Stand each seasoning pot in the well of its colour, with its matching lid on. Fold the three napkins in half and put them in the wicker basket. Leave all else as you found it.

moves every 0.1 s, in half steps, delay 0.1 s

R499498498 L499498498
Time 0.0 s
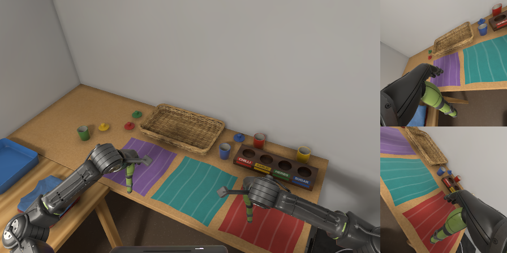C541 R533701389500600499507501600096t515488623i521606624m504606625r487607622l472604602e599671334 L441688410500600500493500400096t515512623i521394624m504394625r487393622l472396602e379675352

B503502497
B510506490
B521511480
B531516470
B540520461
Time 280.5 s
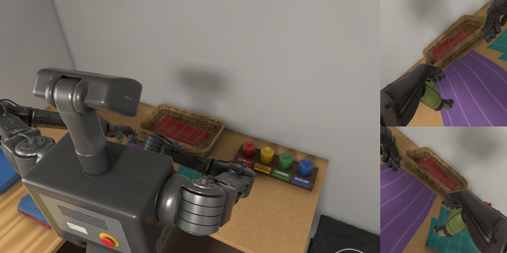C541 R464717451496600503542499591062t515508625i521585626m504586626r487586621l472589609e525682397 L421717472505600498446501416062t515492625i521415625m504414626r487414621l472411609e336640435

R452498525l500501499 L457498534
R468498517t500499500 L471498522t500501500
R482500509 L482498514
R493498504l500501500
Rl500499501 L500498500
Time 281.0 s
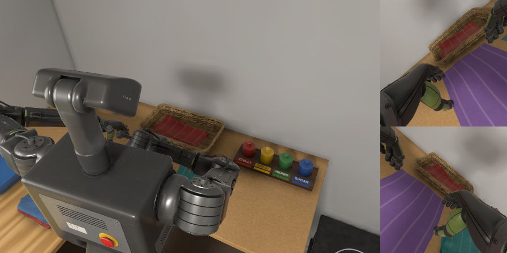C541 R452717458496600503542499591065t515507625i521587626m504587625r487587621l472589609e514681402 L410717481505600498446501416065t515493625i521413625m504413625r487412621l472410609e332638431

Rl500499501 L501498497
Rl501500500
Rl500501500
hold
R503500496 L503498496
R504500495
hold
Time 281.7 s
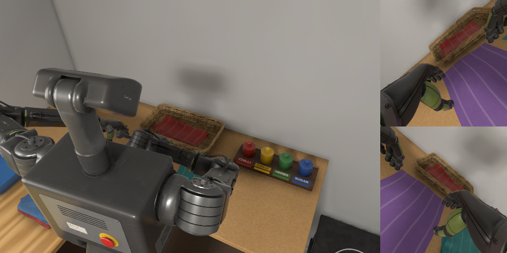C541 R452717458496600503542499591065t515507625i521587626m504587625r487587621l472590609e513681402 L410717481505600498446501416065t515494625i521413625m504413625r487412621l472410609e331638430

hold
hold
R501502497 L503502496
R500508496 L502508495
R502518495 L502518495
R501528493 L501526493
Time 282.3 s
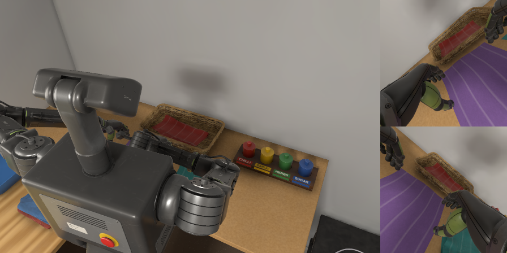C541 R452718457496600503542499591065t515507625i521587626m504587625r487587621l472590609e514682402 L411718481505600498446501416065t515494625i521413625m504413625r487412621l472410609e332639431

R500534491 L500534491
R499538489 L499538489
R498536492 L500536491
R498532492 L502530492
R499520494e501502497 L502520495
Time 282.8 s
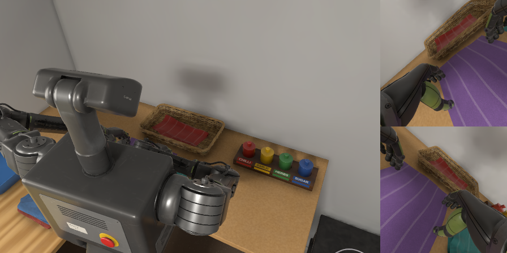C541 R452728455496600503542499591065t515507625i521587626m504587625r487587621l472590609e513685398 L410728479505600498446501416065t515494625i521413625m504413625r487412621l472410609e333643432

R502512495 L500512496
R501504497498500501500
hold
hold
hold
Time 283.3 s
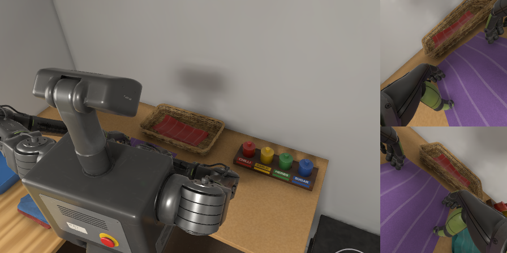C541 R452732455496600502542500591065t515507625i521587626m504587625r487587621l472590609e513686398 L411731478505600498446501416065t515494625i521413625m504413625r487412621l472410609e334644433

hold
R502498499 L501498497
R502502499 L501502497
R501508497 L501508497
R501512497 L502510499
R501510497 L502510499
R503508496 L500510496
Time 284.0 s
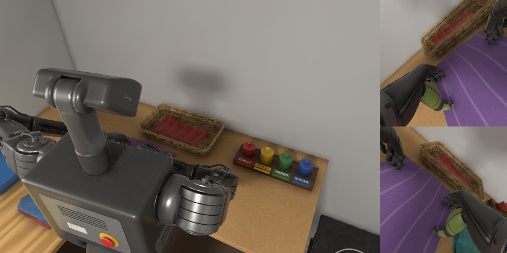C541 R452733455496600502542500591065t515506625i521587626m504587625r487587621l472590609e513687397 L411733479505600498446501416066t515494624i521413625m504414625r487412621l472410609e335645433

R503510496m500501500 L500510496m500498500
R501510497500500500500 Lt501499500
R501508497 L498508496m500498500
L498506496m501497501
hold
R503506496m501501500
Lm500497501
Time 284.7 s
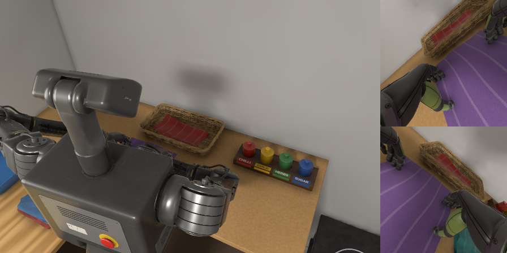C541 R452733455495600502542500591065t515506624i521587626m504587625r487587621l472590609e513687397 L411733479505600498446501416066t515494624i521413625m504414625r487412621l472410609e335645433

Lt501498500m500496501
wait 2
Rm500501501
Lm500496501
R501506497500500500500 Lm500495501
Rt500500499m500502500 L501504497500500500500
Rt500504500i500499500m500499500r500495500l500494500 Lt501495500i500502500m500500501r500507500l500507500
R502508499t501513500i499494500m500496500r500494500 L502506499t501491500i499505500m500502500
R504506500t501522499i499489500m500493500l500495500 L503506501t501484500i499508500m500504500
R505506502t502526497i499488499m500492499r500497500l500498500 L504506503t501475498i499511499m500507499
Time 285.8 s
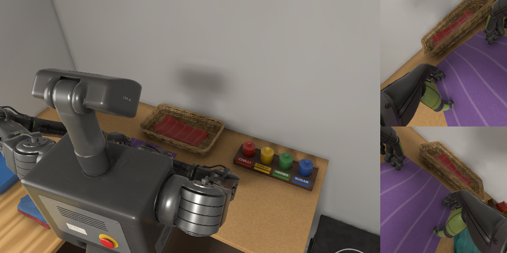C541 R452733455495600502542500591065t515506624i521585626m504587625r487584621l473584609e513687397 L411733478505600499446502416064t515494624i521415625m504414625r487417621l473417610e335645433

R506508503t501525497i500490499m500491499r500496500l500496500 Lt502473497i500510499m500508499r500502500l500501500
R507506505t501517497i500492499m500490499r500492500l500492500 L503504505502500499500t502474496i500509499m500508499r500503500l500503500
R504506503t500505499i500496499m500493500l500494500 L504504507t502478496i500507499m500507499r500507500l500507500
R504506500t499493501i500502500m500497501r500498500l500499500 Lt500493499i500505500m500506500r500509500l500509500
R504506498500500500500t499486503i501506501m500500502r500502500l500502500 L502502499t500501501i500502500r500507500l500506500
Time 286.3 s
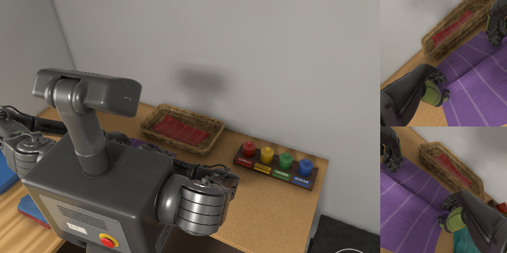C541 R452734457495600503542499591025t517533622i520570624m504576624r487574621l472577609e513687397 L412733480505600499446502416022t516465621i520431624m504426623r487424622l472422609e335646434

Rt499485502i501507501m500502501r500503500l500503500 L502502499t499509502i500497501m500499501r500501500l500501500
R503506496t499487502i500503500m500501501r500501500l500501500 L500502500t499514503i501493501m500497502r500496500l500496500
R504506498t499486502m500502501 L500502500500500500500t499515503r500495500l500495500
R503506496499500498500t498486502i500499500l500499500 Lt499515503i501493501m500496502
R502508495t498485502 Lt499516502i500497500m500496501
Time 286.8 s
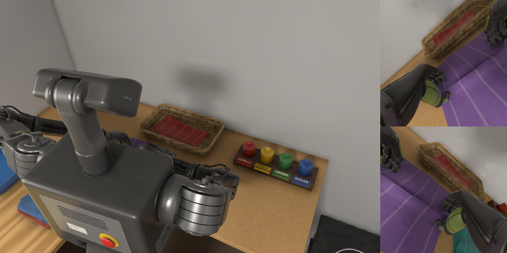C541 R453734458495600503542499591036t516524623i521576625m504575625r487577621l472579609e513686397 L412733481506600500446503416031t516472623i521426625m504426625r487424622l472422609e336646434

Rt497485501m499502501 Lt499517502m500496501
Rt497484501 Lt499518501
Rt497484501 Lt499517501i500501500
Rt497484501m500502501 L496506493t499517500m500501499
Rt497484501 Lt499515500
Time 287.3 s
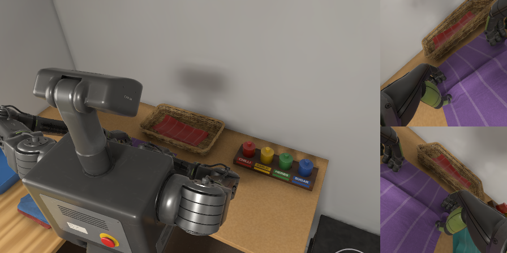C541 R453733458496600504542499591040t516521624i521576625m504576625r487577621l472578609e513686398 L412733481506600500446503416041t515479624i521424625m504423626r487424622l472422609e336646434

Lt499514500
Rt497484500
Rt497485500 Lt499510501
hold
Lt499508501
Rt498485500i500503500m500504500r500502500l500503500 Lt500510500i500497500m500497500r500497500l500498500
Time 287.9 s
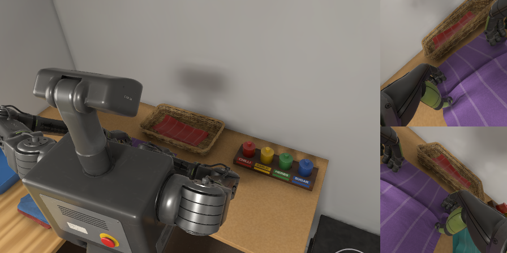C541 R453733458496600504542499591044t515516624i521576625m504576626r487577621l472578609e513686398 L412733481506600499446503416046t515485624i521425625m504424625r487424622l472422609e336646434

R499508489
R498508488t498482499i500504500m500507499r500504500l500504500 L494506489t500513500i500495500m500495500r500495500l500495500
R497508486t498483499i500503500m500504499l500503500 L493506488r500497500
R496506484t498482498i500505500m500504499r500505500l500505500 L492504486t500515499i500496500m500496500r500496500l500495500
R496506484m500501500 L491504487t500515499i500497500r500497500
R497504486498498501500t499486498i500505500m500503500r500505500l501502500 L492504489t500515499i500495501m500496501r500495500l500496500
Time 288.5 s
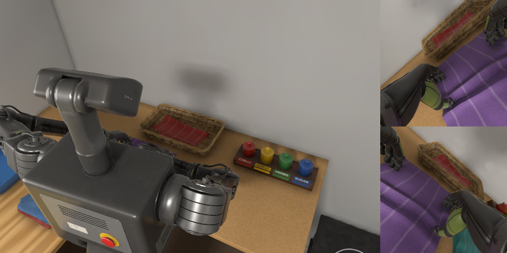C541 R453733457496600503542499591060t514506624i521581625m504583625r487581621l472584609e513687397 L412733480506600499446503416055t515490625i521419625m504419625r487419622l472416609e335646433

R496504488t499491499l501502500 L494504489t500512499i500496500m500496500l501499500
R497504490t500491499i500498500m500499500r500499500l500499500 L494504489498500501500t500512499i500495500m500495500r500495500l501496499
R497504490t502508501i500504500m500502500r500504500l500504499 L494504489t500509499
R497504490t502509502i500506500m500504501r500506500 L495504491t500509499i500495500m500495500r500495500l500495499
R496504488498500501500t502510502m501504501 L495502491t500504499m500496500
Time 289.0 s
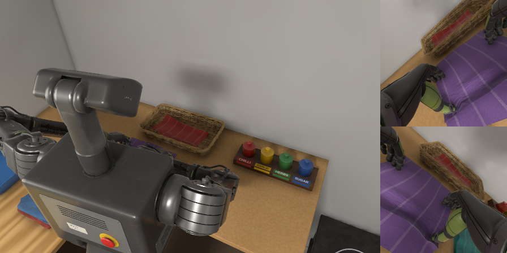C541 R452734455495600503542499591078t513492623i521584625m504587625r487585621l473586609e513687397 L411733478505600498445502416075t515503624i521413625m504413625r487413622l473412609e334645433

R497506490t501508501m501503501 L495504491t500503499m500496500
R499506494t502507501 L496504493t500498500i500502500m500501500r500506500l500506501
R500506496498500501500t501505500i500498500m501499500r500494500l500497501 Lt501490501i500506500m500504500r500508500l500507501
Rt501508501i500495500m500496500 Lt501484502i499509500m500506500
Rt501513501i500492500m500495500l500497501 L498504496m500506500r500504500l500503500
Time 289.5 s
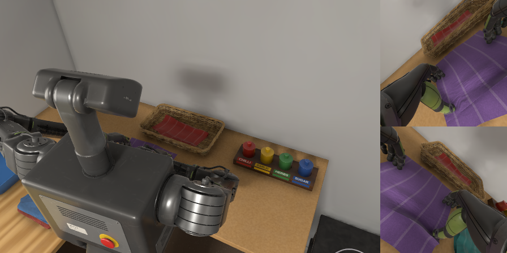C541 R451733454495600502542500591076t514501624i521590625m504593625r487590621l473590609e513687396 L410733477505600498445502416076t514502624i521412625m504410625r487414622l473413609e334645432

Rt501511501i500494500m500494500r500497500l500498500 Lt501488501m500505500r500503500l500503500
Rt501508500i500498500m501495500l500498500 Lt501492500i500501500r500503500
Rt502505500r500498500l500498500 Lt501494500i500499500r500503500l500502500
Rm500497500r500498500l500498500 Lt500495500l500502500
Rt501504500m500496500r500497500l500498500 Lt500495500m500502500r500502500l500502500
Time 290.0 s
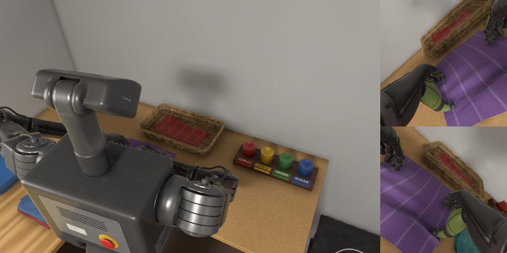C541 R451733454495600502542500591068t514503624i521583625m504590625r487584621l473585609e513687396 L410733477505600498446501416066t515498624i520418625m504415625r487419622l473417609e334645432

R502504499t501504500
R501500497t501503500l500499500 L499500498t500496500i500498500m500499500r500498500l500497500
R501496497i500501500 L499496498500498500500i500495500m500496500r500493500l500494500
R500486496t501501500i500502500m500499500r500503500l500502500 L500486496t500498500i501494500m500495500r500490500l501493500
R500474491t501499500i500505500m500502500r500507500l500506500 L499476494t500497500i500497500m500497501r500494500l501497500
R497470486t500498500i500506500m500504500r500509500l500506499 L496470488t500498500
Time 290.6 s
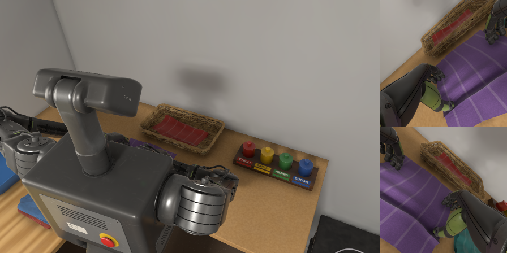C541 R451733454495600502542501591065t515505624i521584625m504587625r487581621l473583609e513687397 L410732477505600498446501416067t515495624i521413625m504413625r487415622l473413609e333645432

R492472481m500503501r500507500 L493472483t500497500i500501500r500501500l499499500
R488482477l500503499 L489482479t500499500m500501500l499498500
R485492472t500499500i500501500m500501500r500502500l499505498 L487492475t500498500l499499500
R483498468l499506498 L486498474t500499500i500501500m500502500
R483500468t500499500i500501500m500501500 L486500474t500498500m500501500r500501500l500501500
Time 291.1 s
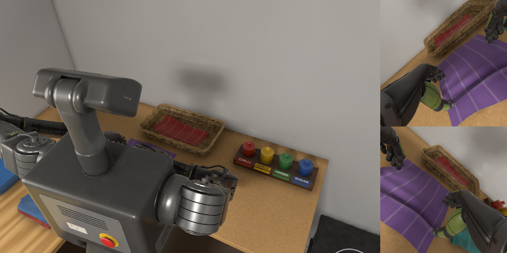C541 R448727449495600502542500591072t515503624i521590625m504590625r487591621l473590609e512688397 L407727473505600498446501416065t515493624i521413625m504413625r487413622l472411609e329642427

R485506472e487504498 L486504474t500499500i500502500m500501500
R487512475e489504497 L490510476m500501500
R493518483e493508495 L494518485i500501500
R497522490e494508494 L498522492
R500516496 L500516496
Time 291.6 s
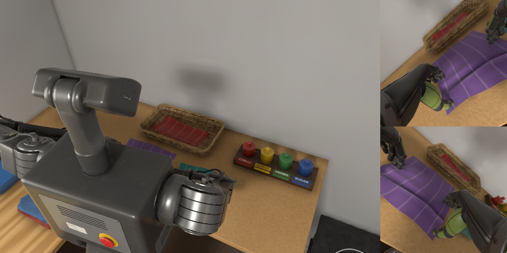C541 R444730442495600502542500591074t515502624i521591625m504592625r487591621l472592608e509690395 L404730467505600498446501416062t515491624i521415625m504414625r487414622l472412609e327642424

R501508497 L501508497501500502500
hold
R501500497
hold
hold
R502500499
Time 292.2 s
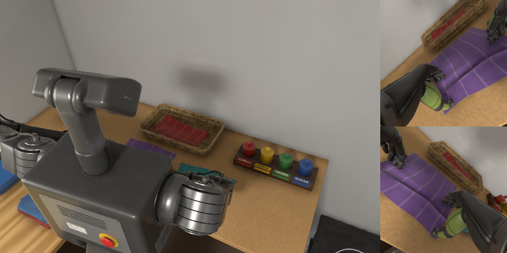C541 R444733442495600502542500591074t515502624i521591625m504592625r487591621l472592608e509691394 L404732467505600498446501416062t515491624i521415625m504415625r487414622l472412609e328643425

R502502499 L501502497
R501506497 L501506497
R501506497 L501508497
R501508497 L501508497
R501506497 L501506497
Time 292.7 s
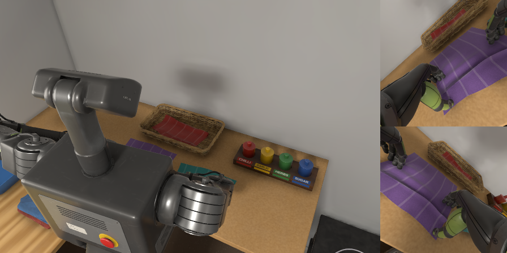C541 R444733442495600502542500591074t515503624i521591625m504592625r487591621l472592608e509691394 L404733467505600498446501416062t515492624i521415625m504415625r487414622l472412609e328643425

Lm500499500
R501504497 L501504497
L500502496
R501502497 Lt501499501
Lm500499501
L501502497
Rt501499501m501500501
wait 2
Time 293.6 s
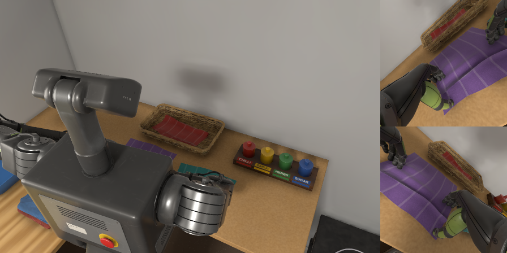C541 R444733442495600502542500591074t515503624i521591625m504591625r487591621l472592608e509691394 L404733467505600498446501416062t515492625i521415625m504415625r487414622l472412609e328643425

R501502497500500500500
Rt500498500i500498500r500496500l500497501 L501502497
Rt500501500m500499500r500494500l500496501 L500500496t501503500i500497500m500495500r500497500l501500500
R499502494500500500500t500500499m500500499r500497500l500499500 L499500494t501504500m500494500
Rt500497499i500504500m500503499r500505500l500505498 L498500492t501508500i500494500m500491500r500494500l500495498
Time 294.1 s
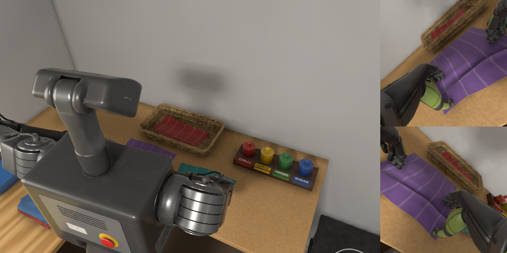C541 R444733442496600502542500591072t515503625i521590625m504591626r487587621l473587610e509691394 L404733467505600498446501416063t515492625i521413625m504413625r487413622l473412609e328643425

R498500492t500495499i500506500m500504500r500509500 L497502490t501509499m500492500
R498500492t500492500i500508500m500506500r500510500l500509497 L496502488t501513499i500493500m500490499r500494500l499492497
R497500490t500492500 L494500489t501513498
R498500492t500491499i500505500m500506500r500506500l499509496 L494500489t500514498i500493500m500490499r500493500l500494498
R499500494m500505500l499507497 L497500490t500510498m500495500
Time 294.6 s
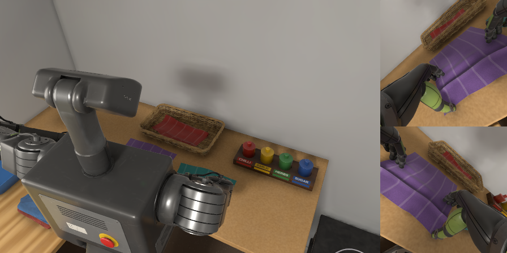C541 R444733441496600502542500591084t515497625i521597625m504596625r487597622l473593608e509691394 L403733465505600498446501416084t516502624i521406626m504402625r487406622l472404606e327643424

R499502494t501491498i500504500m500507500r501505500l499507497 L498500492t499505500i500494500m500495501r500493500l500496498
R499500494t501495499m500507500 L498500492t499500501i500496500
R499500494i500504499m500509500r500504500l499505498 L497500490t499501500i500494498m500494500r500493500l500495497
R499502494t500501500m500508500 L497500490m500494500
Rl500502499 L498502492i500497499
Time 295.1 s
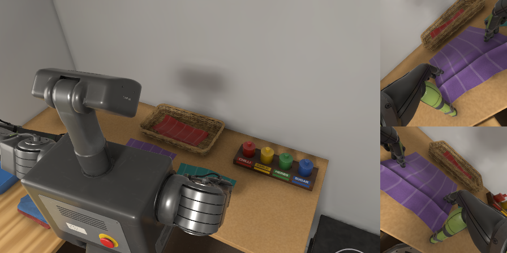C541 R443733440496600502542500591096t516488623i522603625m504604625r488603622l472601604e508692393 L402733463505600499446501416096t515511623i521397625m504394625r487397622l472400605e326643422

R501500497500500500500 L499500494
L501500497m501499500
Rm500501500 Lm501501500
R502500499 Lm501502500
Rm500499500
Lm501502501
Rm500499500 Lm501503501
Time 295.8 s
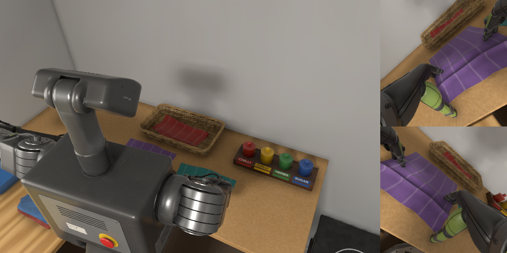C541 R443734439496600503542499591096t515489623i522605624m504608625r487605622l472603603e508692393 L401733463505600499446501416096t515513623i521394624m504391625r487393622l472397603e326643422

R501500497m500498500
Lm501503501
Rm500497500 Lm501504501
hold
hold
Rm500496501 Lm500504500
hold
Rm500495501 Lm500504500
Lm500504501
Rm500495501
Rm500495501
Rm500494501 Lm501505501
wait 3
Lm501506501
Rm500494501 Lm501506502
hold
Rm500494502
Lm500505501
hold
Lm500505501
hold
hold
Rm500495500
hold
Lm500505500
hold
hold
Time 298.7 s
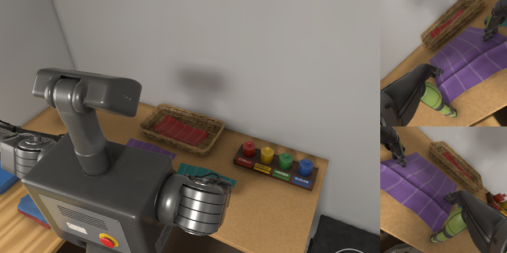C541 R443734439496600503542499591096t515489623i522605624m504604625r487605622l472603603e508692393 L401733463505600499446502416096t515513623i521394624m504394625r487393622l472397603e326643422

hold
Rm500496500
hold
Rm500497501 Lm500504501
hold
hold
hold
hold
hold
Rm500498500
hold
hold
Rm500498501
hold
Lm500504501
hold
hold
hold
Rm500499500
hold
Lm501503501
hold
Rm500499501
hold
Lm500503501
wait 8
Rm501499500
hold
hold
hold
hold
hold
hold
Rm500499500
Rm500500501
Rm500500501 Lm500503500
hold
hold
Rm500500499
Lm500503501
hold
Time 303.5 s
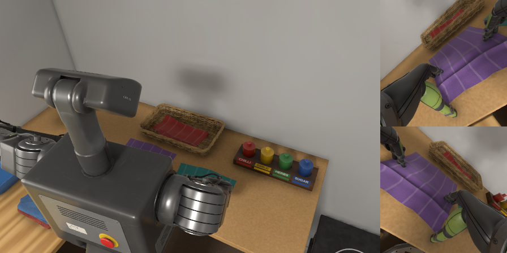C541 R443734439496600503542499591096t515489623i522605624m504605625r487605622l472603603e508692393 L401733463505600499446502416096t515513623i521394624m504394625r487393622l472397603e326643422

hold
Rm500500501
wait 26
Rm500501501 Lm501504501
hold
hold
hold
Lm500504501
Rm500501500
hold
hold
hold
Rm500501499
hold
hold
hold
hold
Lm500503501
Rt500501501i499499501m500500501 Lt501499501i500501501m500504501r500501500l500499500
R502498499 L501498497
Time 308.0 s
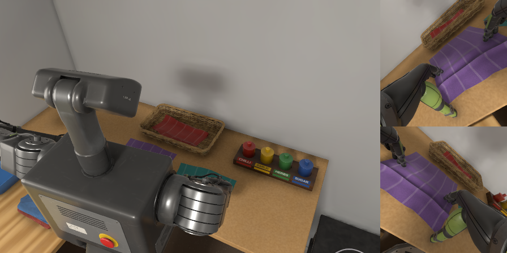C541 R443734439496600503542499591096t515489623i522605624m504605625r487605622l472603603e508692393 L401733463505600499446502416096t515513623i521394624m504394625r487393622l472397603e326643422

R502494499t500503501i500497501m500497501r500497500l500498501 L501496497t500497501i500503501m500507500r500503500l500501501
R502488499502500499500 L502490499500500500500t500497501m500507500
R502482499t500505501i500498500m500496500r500496500l500497502 L502482499t500495501i500505501r500504500l500503502
R502478499504500500500i500499499m500496499r500496500l500499501 L504478503504500498500t500496501i500505501m500501500r500509500l500506503
R501478502506500499500t500506500i500500499m500496499r500495500 L507478505505502497500t500490502i500507501m500501500l500505503
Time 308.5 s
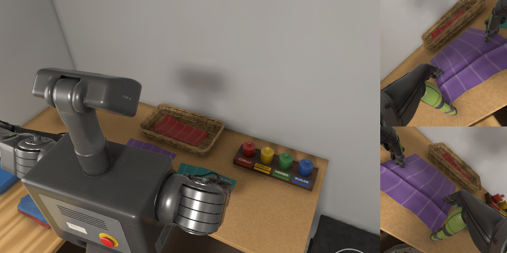C541 R443731439497600504542498591091t515493624i521598627m504601626r487601622l472601604e508692393 L401731463505600499446502416093t515508624i521399626m504401626r487397622l472399604e325642421

R504486507507500496500m500495500r500495500l500496502 L511486512505502497500t500495500i500504500m500504500r500504500l500503502
R505494509507498496500t500504499i500499498m500495500r500496500l500497501 L513494516507500496500r500502500l500502501
R506504506505500497500t500503501i500505499m500497501l500496502 L509504513t500499499i500502499m500504500
R504510503t499501500i500505498m500498500l500499501 L506510506504500498500t500498500i500501500m500501500
R502510499i500500499l500499501 L504508503t500489501i500505501m500503500
